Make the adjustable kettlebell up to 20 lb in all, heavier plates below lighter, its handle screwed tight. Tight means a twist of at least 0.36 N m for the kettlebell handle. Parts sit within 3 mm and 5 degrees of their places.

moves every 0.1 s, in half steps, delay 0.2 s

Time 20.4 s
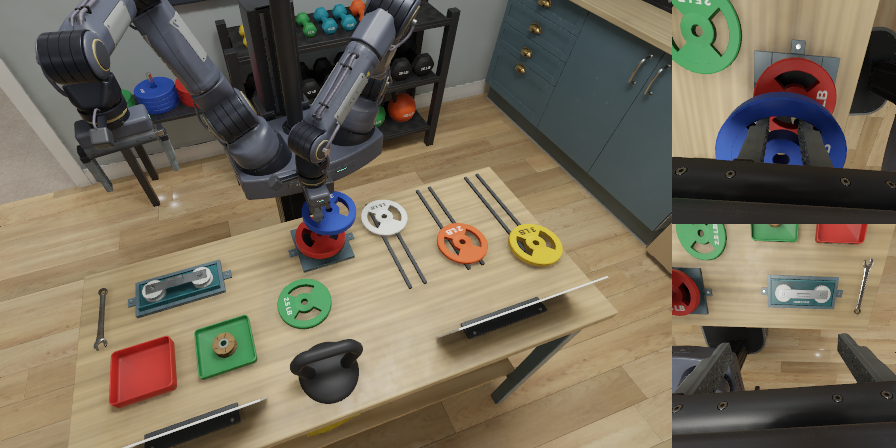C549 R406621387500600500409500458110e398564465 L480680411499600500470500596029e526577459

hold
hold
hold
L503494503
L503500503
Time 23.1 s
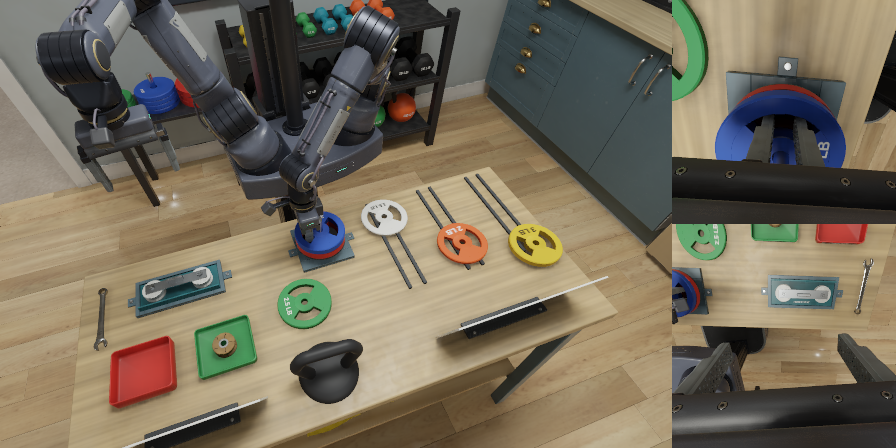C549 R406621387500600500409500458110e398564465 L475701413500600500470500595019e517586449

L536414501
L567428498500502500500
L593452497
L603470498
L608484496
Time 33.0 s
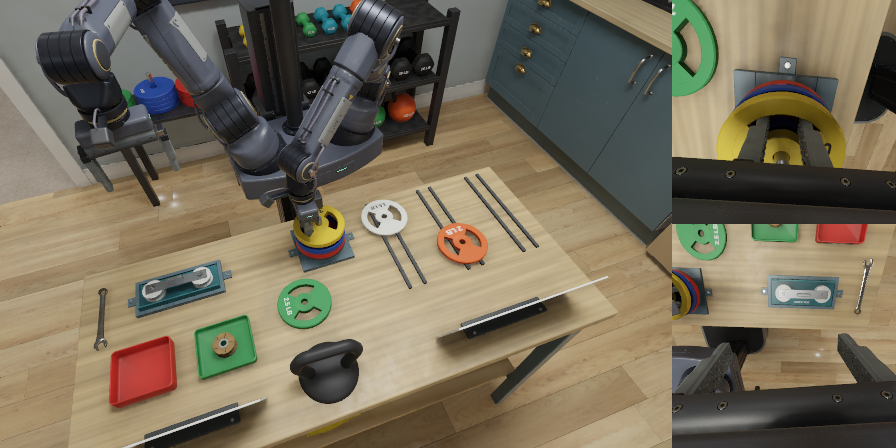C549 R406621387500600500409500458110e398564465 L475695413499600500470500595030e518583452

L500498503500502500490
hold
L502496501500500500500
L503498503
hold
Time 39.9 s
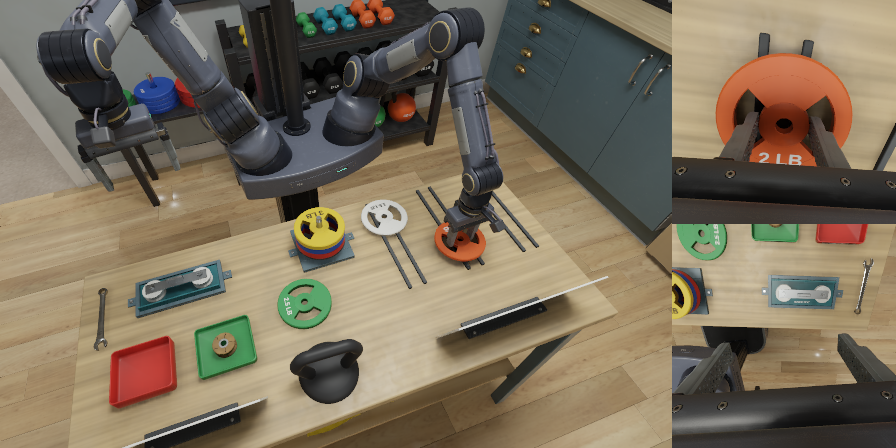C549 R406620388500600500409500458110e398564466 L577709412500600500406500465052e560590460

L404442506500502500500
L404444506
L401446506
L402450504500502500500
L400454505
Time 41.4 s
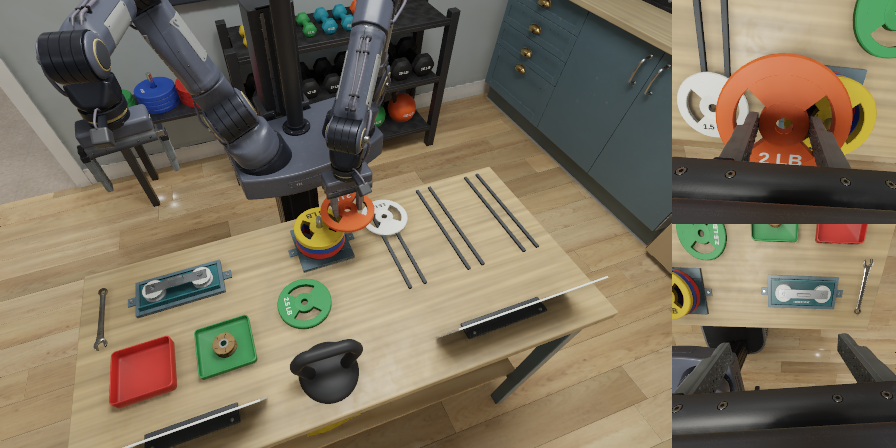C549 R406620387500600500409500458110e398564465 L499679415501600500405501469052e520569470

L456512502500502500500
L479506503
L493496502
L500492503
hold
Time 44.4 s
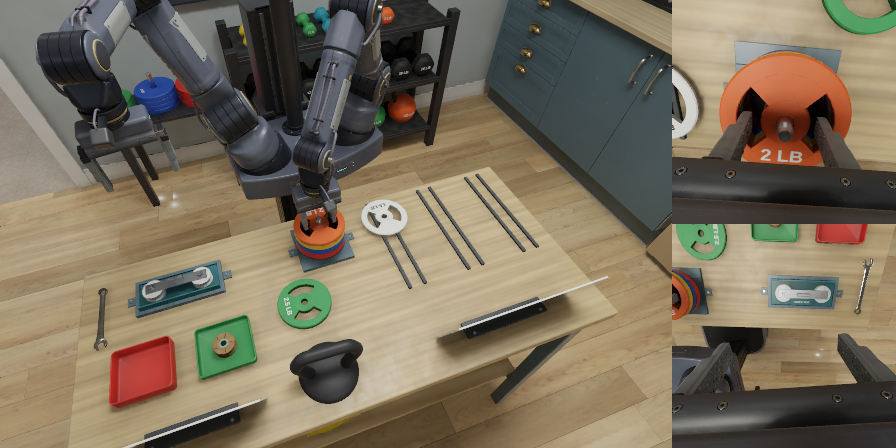C549 R406621387500600500409500458110e398564465 L484690416500600500405500470065e509575462

L571450533
L587476542500498500500
L595504546500498500500
L592522546
L589538543
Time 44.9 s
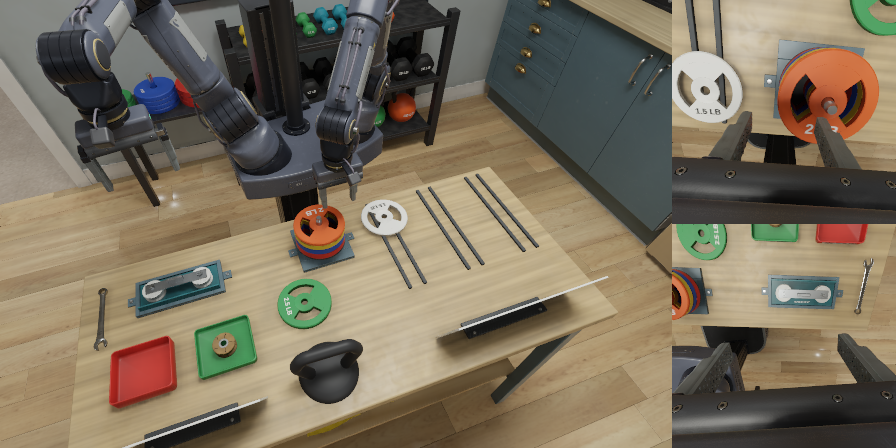C549 R406620388500600500409500458110e398564465 L499678423500600500405500469065e520567475

L586548543500498500500
L579560540
L571568536501498498500
L559578529501498498500
L545580522
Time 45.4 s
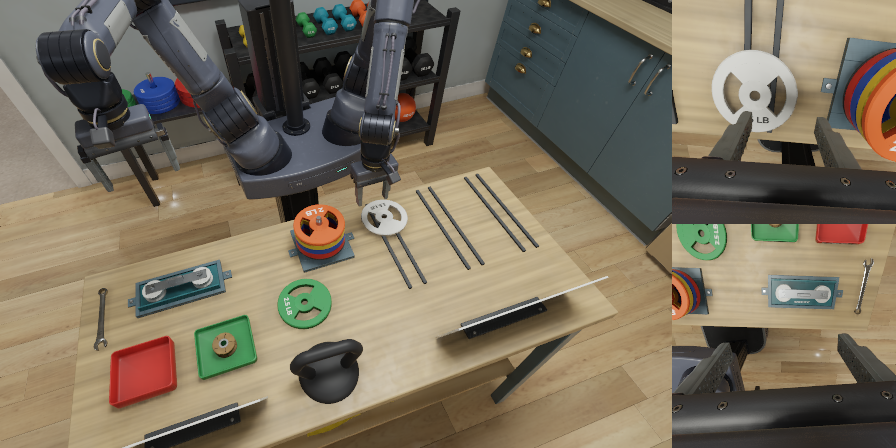C549 R406620388500600500409500458110e398564465 L521691433499600500405499468065e531567477

L528570516
L515552510
L505526504
hold
hold
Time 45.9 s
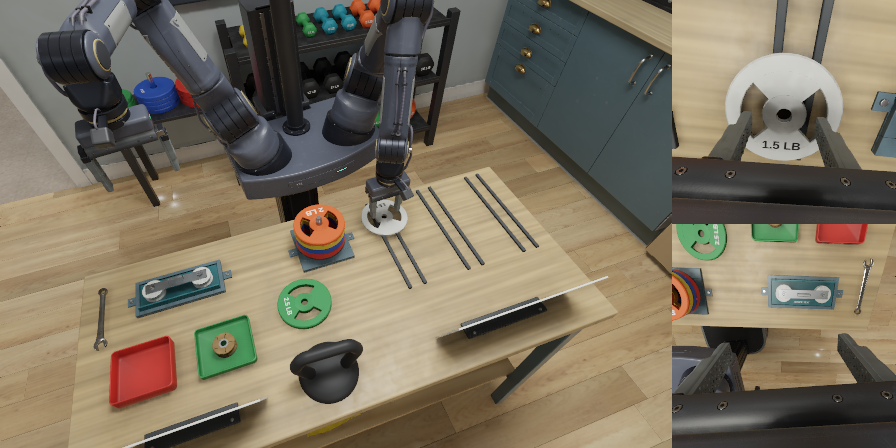C549 R406620388500600500409500458110e398564465 L530708437500600501406500467065e534575464

hold
L499506504
L499512504
L500518503
L502520501498500499460
L500516503500500500460
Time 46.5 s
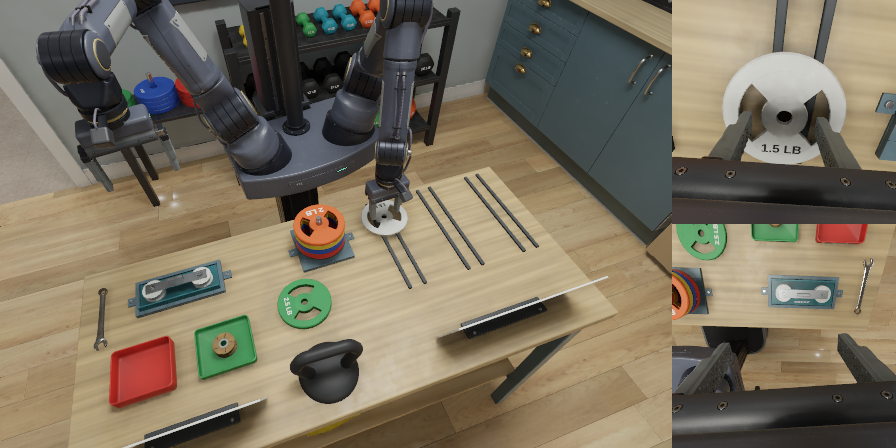C549 R406620388500600500409500458110e398564465 L529710437500600501406500467065e534577461

R504500501500498500460 L499508502500500500460
R519510490500492500460
R539524475500482500460 L500500503499500502460
R559538461500472500500 L500498503499500502490
R572546451498466499500 L500498503500500500490
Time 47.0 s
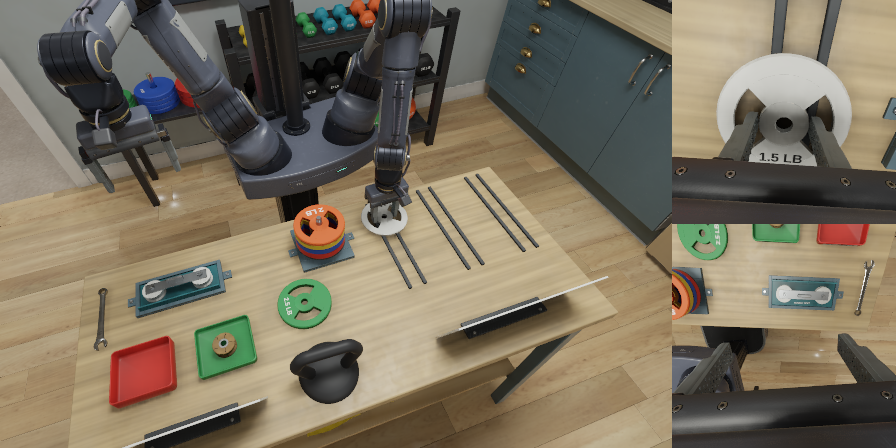C549 R407621387500600500410500457110e399564464 L529713437500600501406500467053e533579458

R579550446498462499460 L500496503500500500490
R580550445498462499472 L500490503
R583550442497460500500 L499476502
R580546445497462500500 L496460499
R580548445500462500500 L490440497
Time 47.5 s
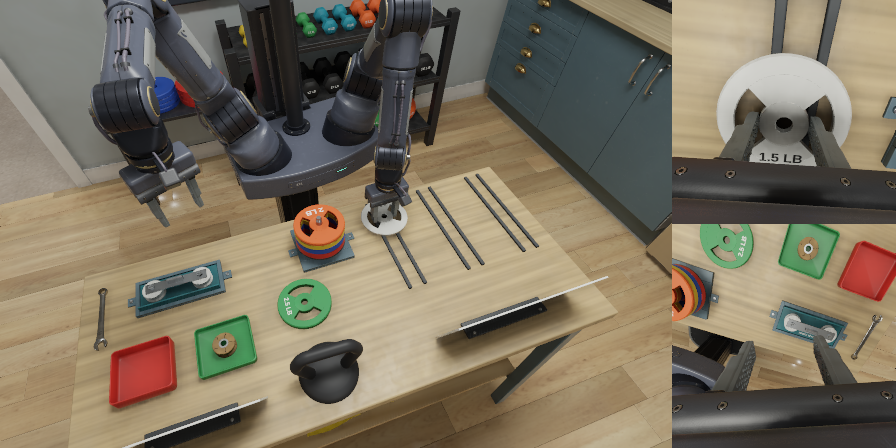C549 R426634373500600501428501431054e407564448 L529713437500600500406500467052e533579458

R580548445500462500500 L482420493
R579548446498462499500 L472406487
R580550445498462499500 L460400482500502500500
R582550443498462499500 L445406475
R580550442498462499500 L433420470
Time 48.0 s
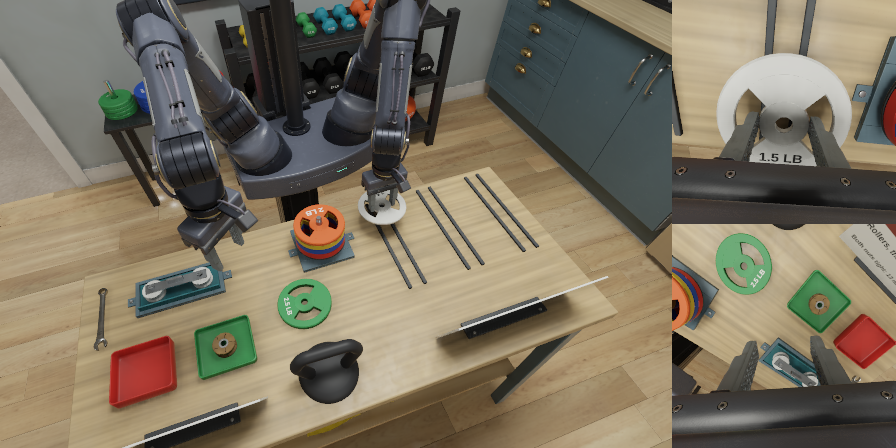C549 R447647358500600501456500410054e420569429 L526697436500600500406500467052e533570472

R579552443498462499500 L421438463497502500500
R577554445498462499500 L411456460
R575554445497462500500 L407480459500502500500
R576556446497462500500 L405496457
R575562448500462500500 L408508457500502500500
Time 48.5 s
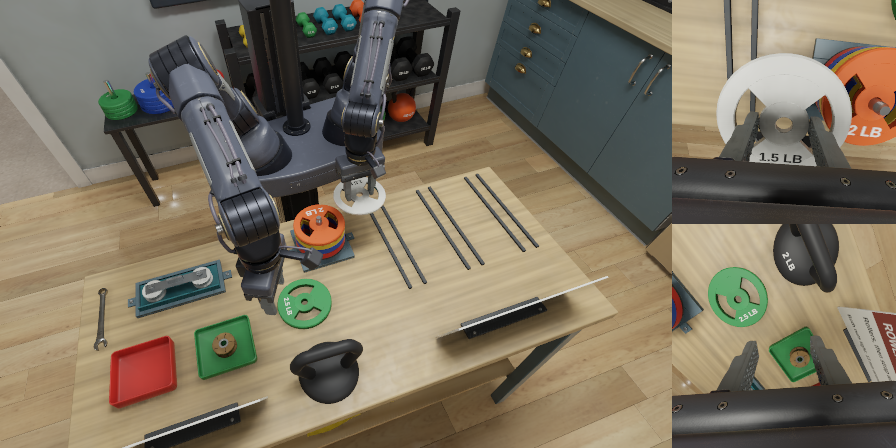C549 R466659344500600501486501401054e434583411 L510680428500600500405500468052e526565480

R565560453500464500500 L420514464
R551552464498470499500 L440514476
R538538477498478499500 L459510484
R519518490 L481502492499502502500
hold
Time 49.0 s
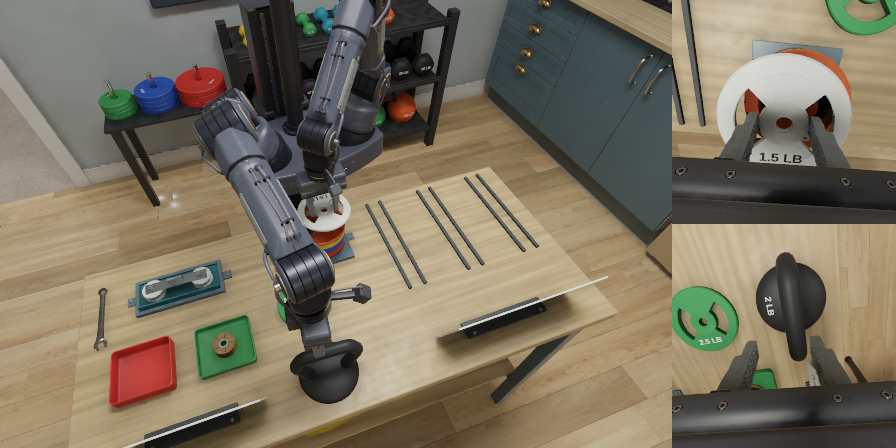C549 R484675330500600501520501402054e449605397 L487681417501600501405501469052e512571469

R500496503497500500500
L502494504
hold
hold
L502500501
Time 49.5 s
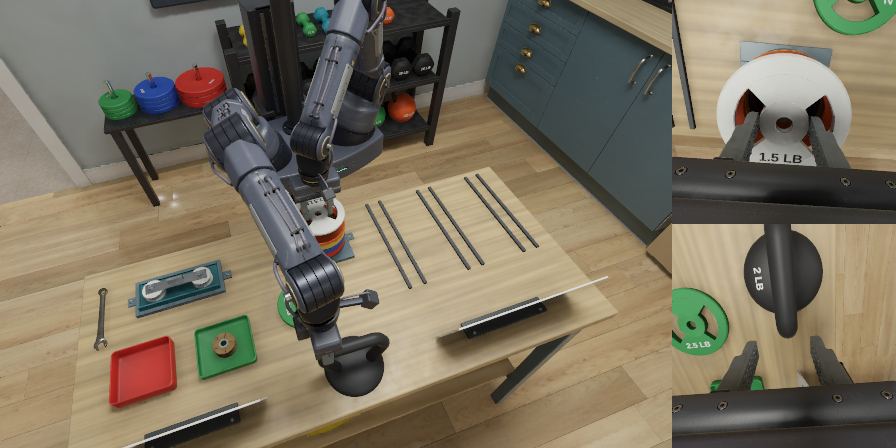C549 R488679327500600500527500404054e451608396 L483683416500600500405500470052e511572467

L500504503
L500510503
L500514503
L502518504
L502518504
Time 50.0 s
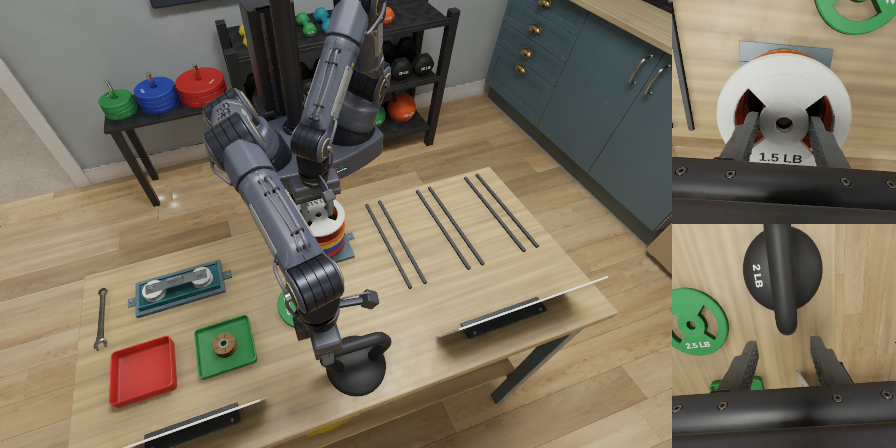C549 R488679327500600500527500404054e451608396 L483684416500600500405500470052e510572466

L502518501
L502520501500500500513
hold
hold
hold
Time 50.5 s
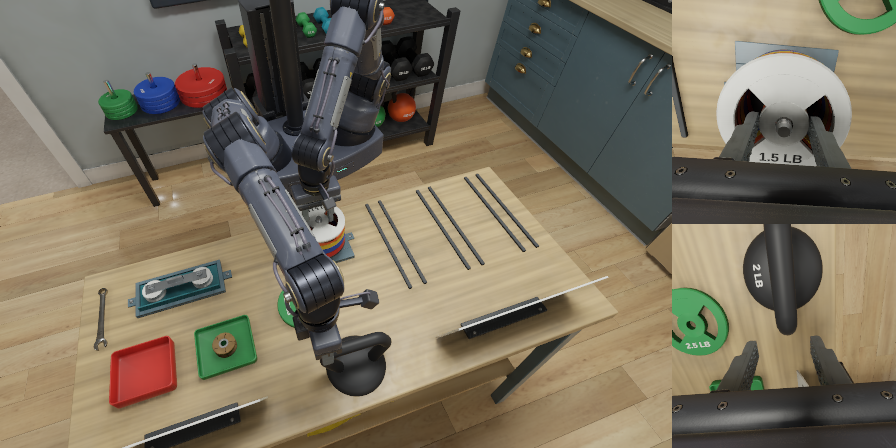C549 R488679327500600500527500404054e451608396 L483691415500600500405500470052e509575463

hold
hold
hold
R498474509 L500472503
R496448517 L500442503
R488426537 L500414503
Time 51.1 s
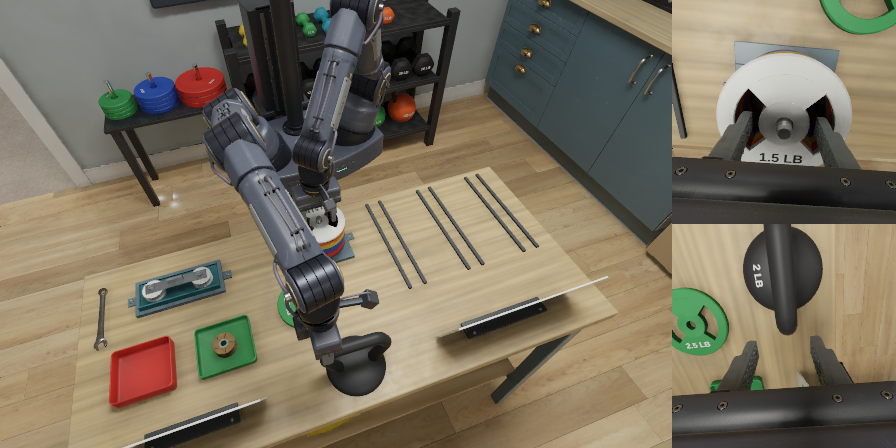C549 R488679328500600500527500404054e451608396 L483691416500600500405500470065e509575463

R479426553 L500398503
R478450554 L500390503
R483478548 L500386503
R490496531 L502388501
R495498512 L500390503
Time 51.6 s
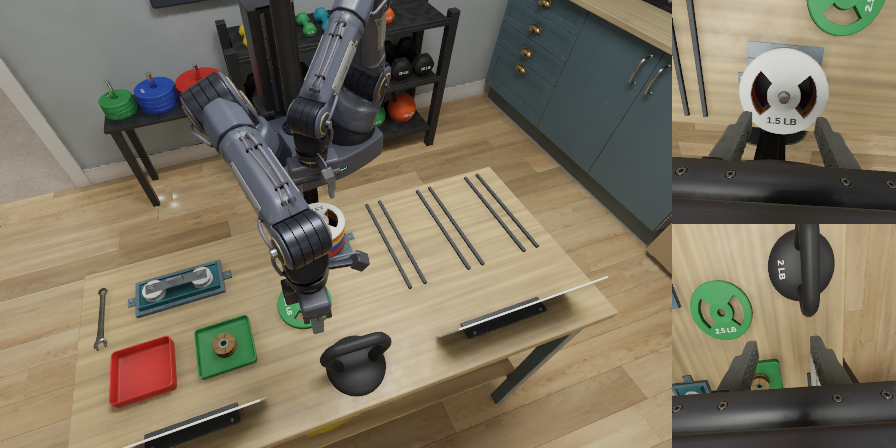C549 R484664338500600500527500404054e444593403 L483666416500600500405500470065e514568474

L500394503
L500406503
L500438503
L500470503
L500518503
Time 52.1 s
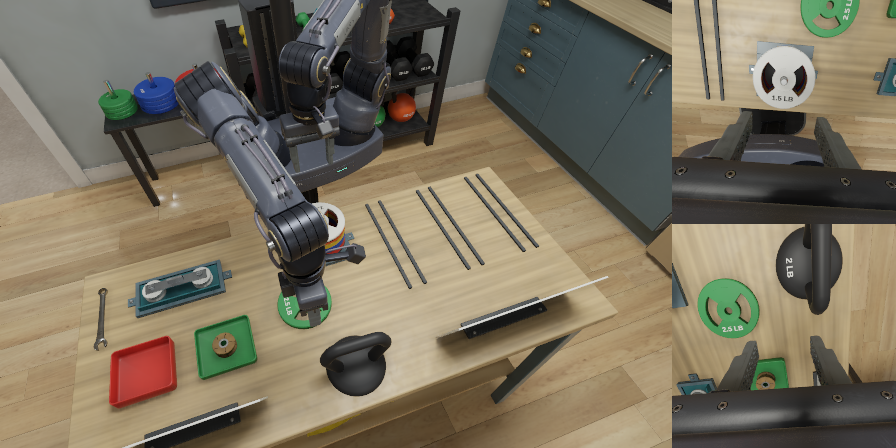C549 R483664340500600500527500404054e442590406 L484639416500600500405500470065e519564483

L499554502e486504488
L500586503
L500602503
L502610501
L502604501
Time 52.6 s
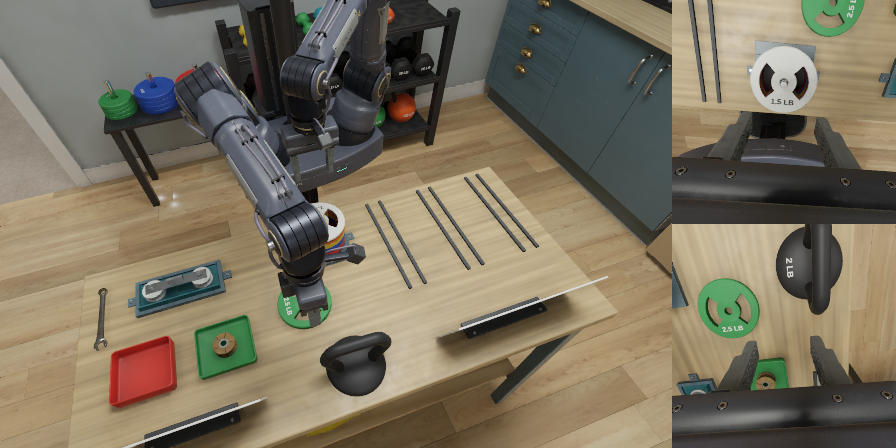C549 R483664340500600500527500404054e442590406 L483650416500600500405500470065e517564482

L500584503
L500560503
L500530503
L502510504
hold
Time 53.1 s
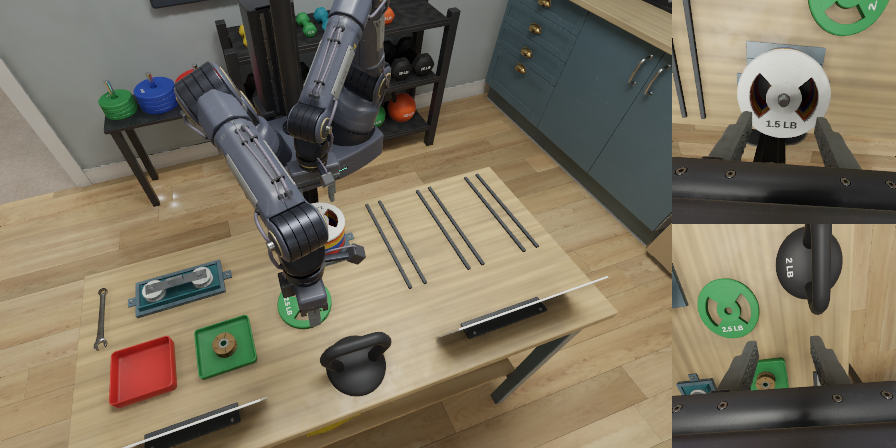C549 R483664340500600500527500404054e442590406 L483673416500600501405500470065e513568473

hold
B500500499
B500497492
B499492479
B499487465
B498482450
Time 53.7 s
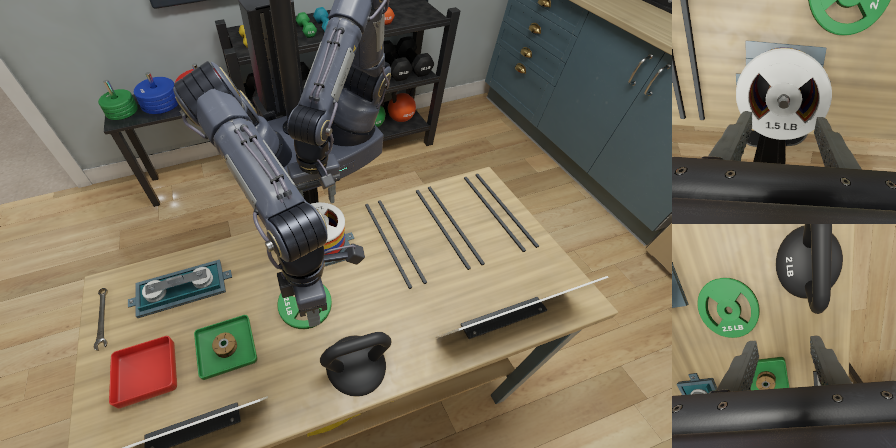C549 R481664340500600500526500403054e441590406 L483673416500600500404500471065e512569472

B498478440
B497475432
B497472426
B497473426
B497473428
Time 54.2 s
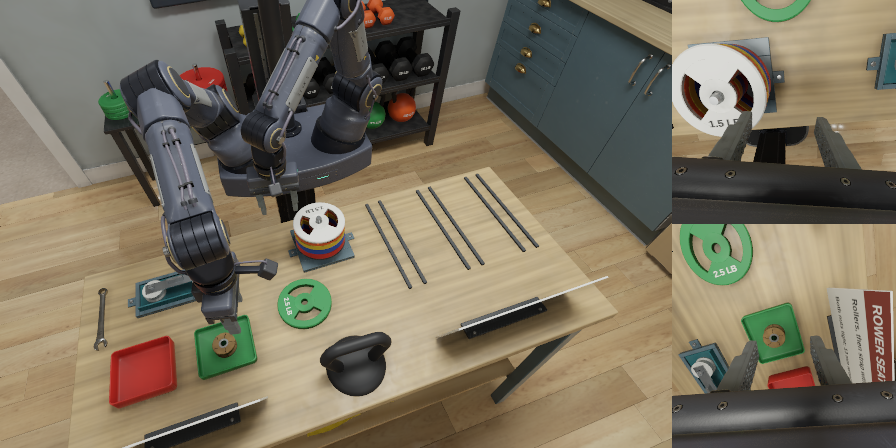C549 R441664337500600500507500400054e414589410 L457673411500600500401500489065e496569461

B497475431
B497478440
B498482451
B499487464
B499493481
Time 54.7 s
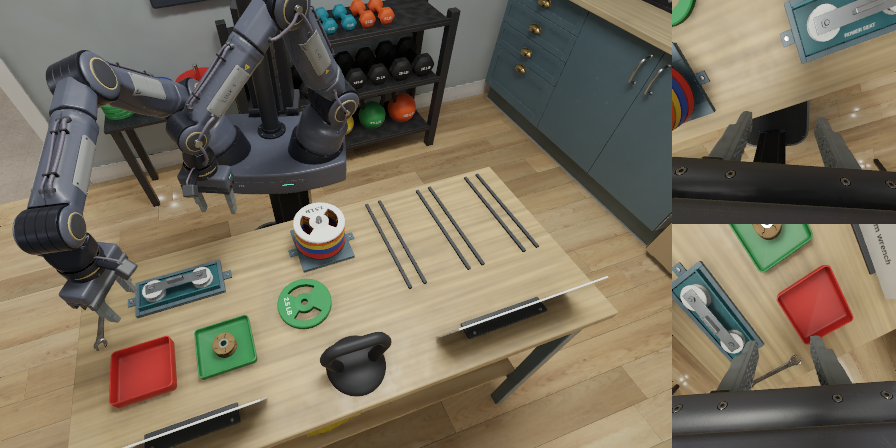C549 R387664346500600500482500402054e379589423 L420673414500600500401500514065e471569452

hold
hold
hold
hold
hold
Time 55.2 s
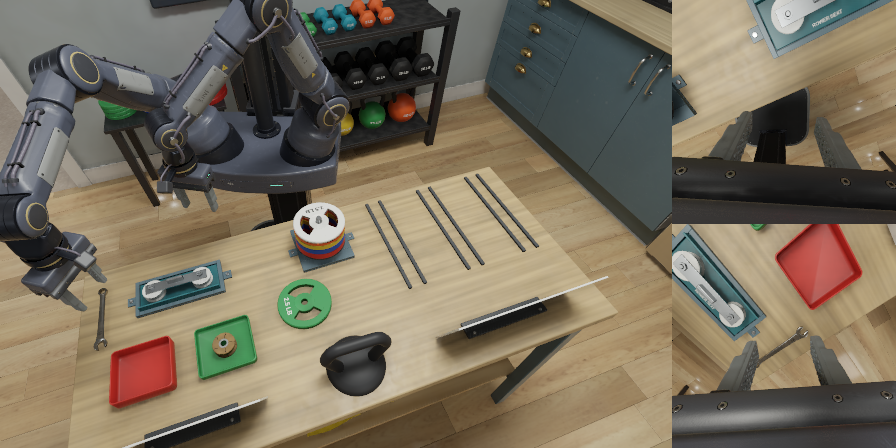C549 R373664351500600500476500403054e370590428 L411673416500600500402500521065e464569451

hold
hold
L520500485500506500489
L542500465500512500500
L565500445500520500500
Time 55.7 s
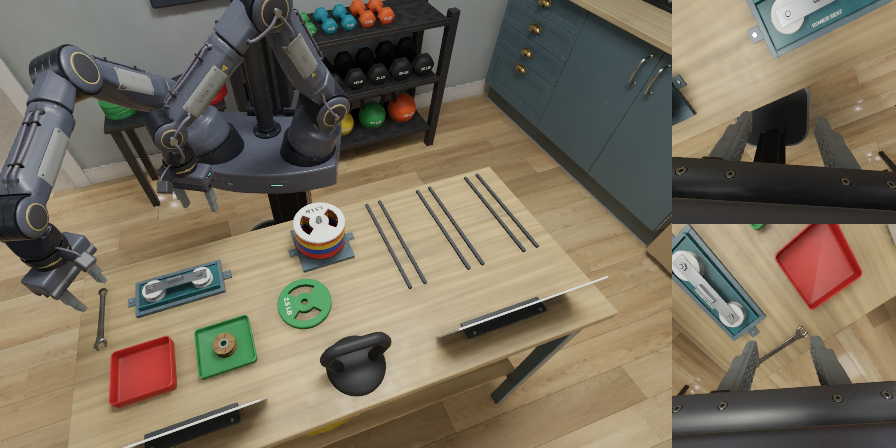C549 R373664351500600500476500403054e370590428 L411673416500600500402500522065e464569451

L575498435500524500500
L582496427500526500500
L583494426500528500500
L583492426499528502500
L584492427498526499500
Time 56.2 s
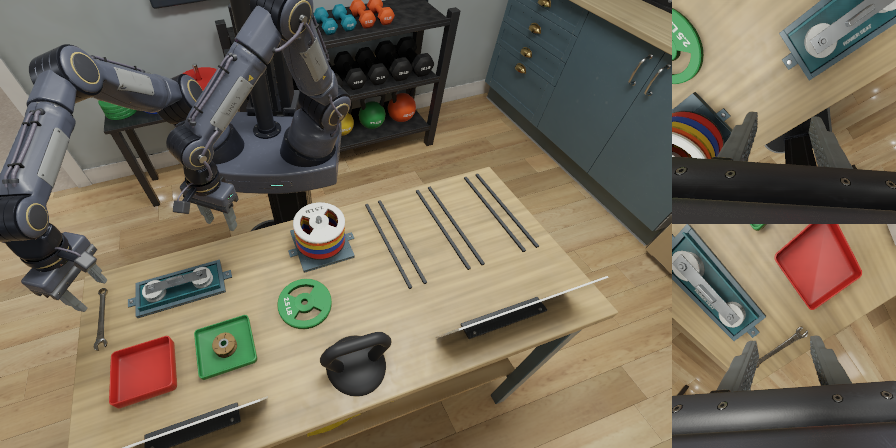C549 R373664351500600500476500403054e370590428 L429673400500600501409500540054e474569444

L583492429498526499500
L583492426498528499500
L582492427500528500500
L583494426500528500500
L583494426500526500500
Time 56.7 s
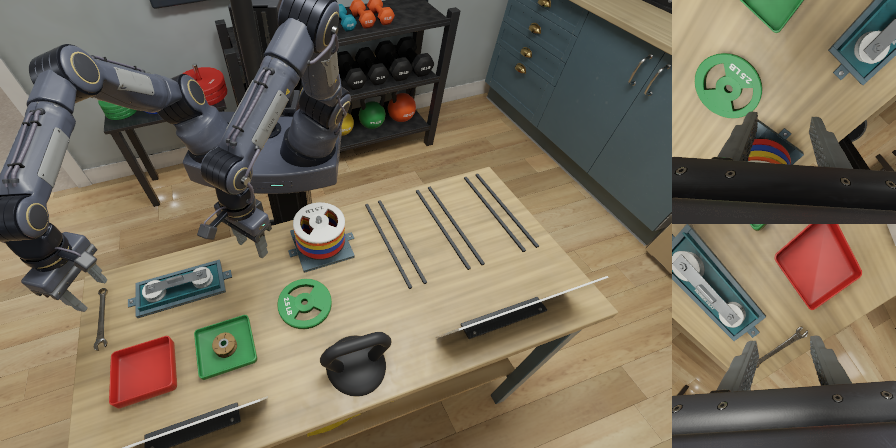C549 R373664351500600500476500403054e370589428 L448671382500600500420500560054e487572437

L583494426498526499500
L580496426498528499500
L583498426498528499500
L583500426499528502500
L582502427499528502500
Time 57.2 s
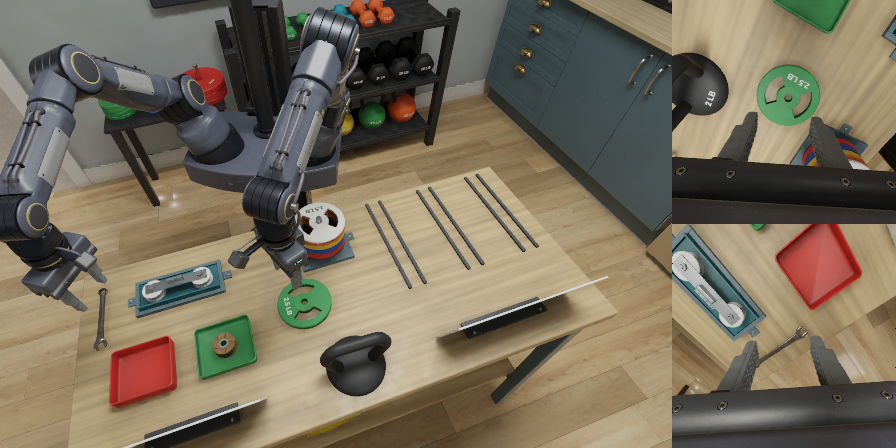C549 R373664351500600500476500403054e370589428 L469670362500600501437500577054e495578428

L580508429500526500500
L580514429498526499500
L576524431498526499500
L572530435498526499500
L558532449498522499500
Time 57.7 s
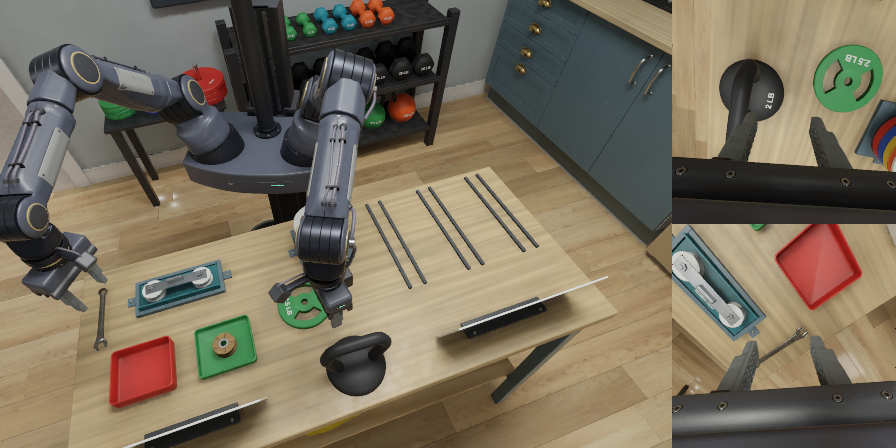C549 R373664351500600500476500403054e370589428 L493672340500600501460499592054e503591417

L540528465498516499500
L518516484
hold
L499498502499500502500
hold
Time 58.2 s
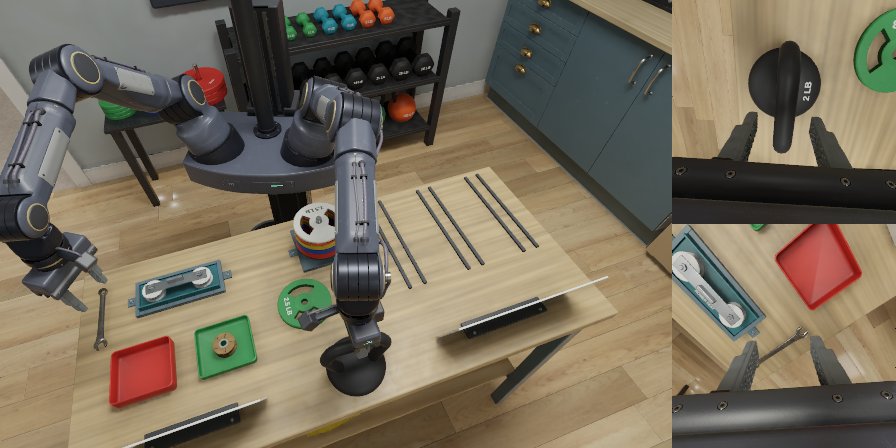C549 R373664351500600500476500403054e370589428 L504679330501600501473500596054e505606408

hold
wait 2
L497496503
hold
L497498503
hold
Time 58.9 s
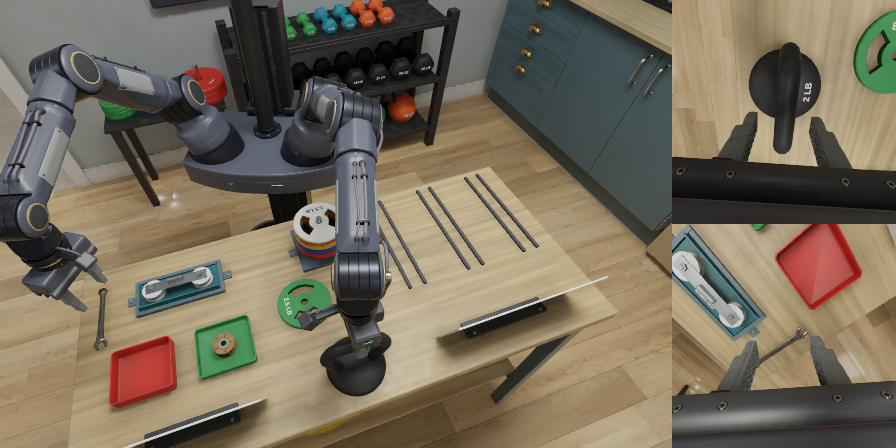C549 R373664351500600500476500403054e370589428 L503679330500600500473500596054e506606408

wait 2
L501506506
L502518507
L502538507
L502552504500500500460
L500546503500500500460
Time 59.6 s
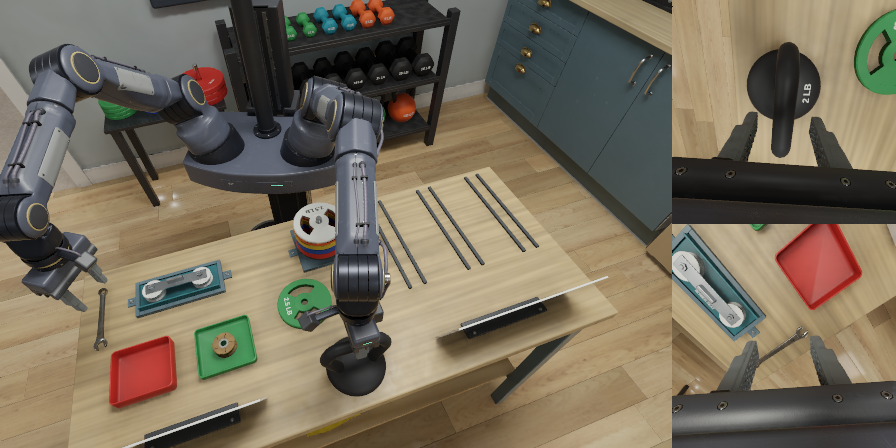C549 R373664351500600500476500403054e370589428 L504682331500600500473500596054e506606408

L500528503498500499460
L500510503
L499500504500500500460
hold
hold
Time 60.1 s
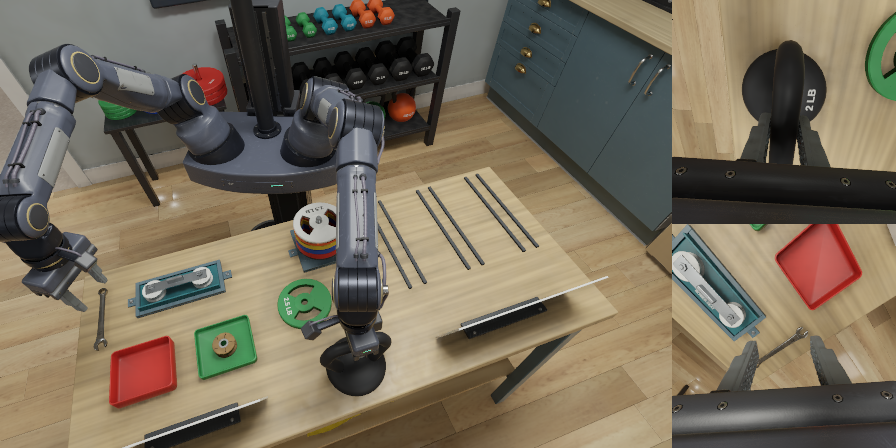C549 R373664351500600500476500403054e370589428 L504690331500600500473500596026e506609407

L497494503
L499490502
L499476504
L499458504
L497432510500498500500
L493410520498496499500
L489402541498494499500
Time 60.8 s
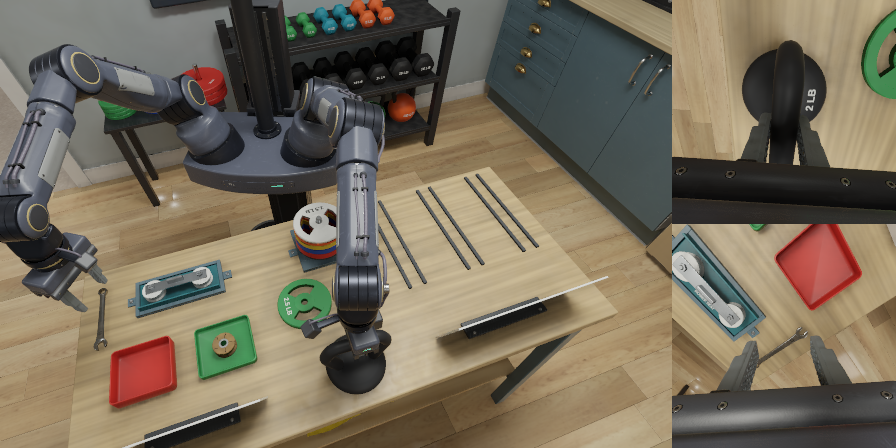C549 R373664351500600500476500403054e370589428 L504687331500600501473499596025e506608407

L487404559499494502500
L482418574
L480428583500496500500
L478440591500494500500
L476450597500494500500
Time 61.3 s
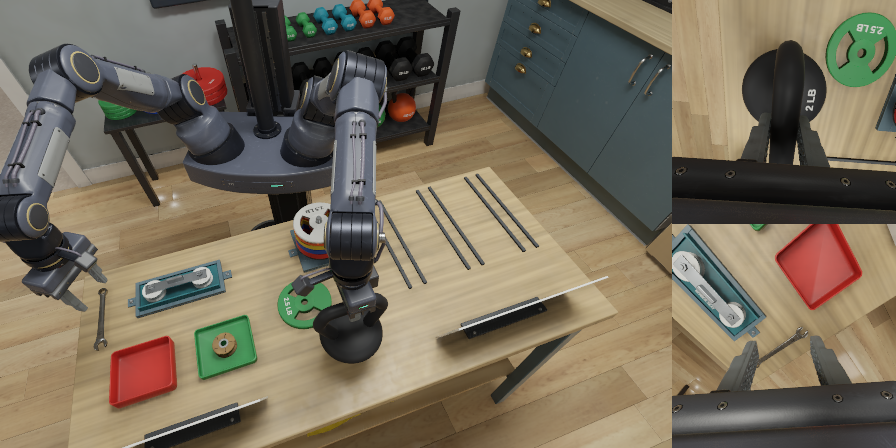C549 R373664351500600500476500403054e370589428 L501666342500600500469500595025e508590419

L474460603500494500500
L472466605500494500500
L475472604500494500500
L475478604501496498500
L474486606501496498500
